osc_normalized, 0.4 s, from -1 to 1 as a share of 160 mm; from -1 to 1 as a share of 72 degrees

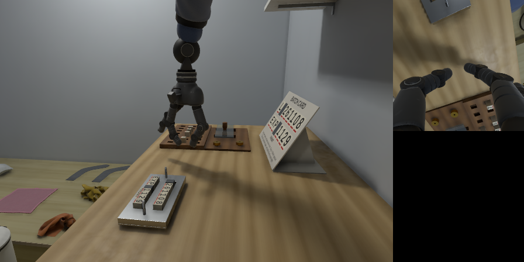R 427 -675 885, -1 2 -100, 39 92 2, 71, tips 0 -24 177, 15 20 178, -15 118 160. Base. Camera -298 -849 1122, 94 19 -27, 19 -98 -1

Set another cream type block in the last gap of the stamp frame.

[0.595, 0.009, -0.002, -0.003, 0.001, 0.012, 0.06, 0.000, 0.000, 0.000, 0.000, 0.000, 0.000, 0.000, 0.000, 0.000, 0.000, 0.000, 0.000]
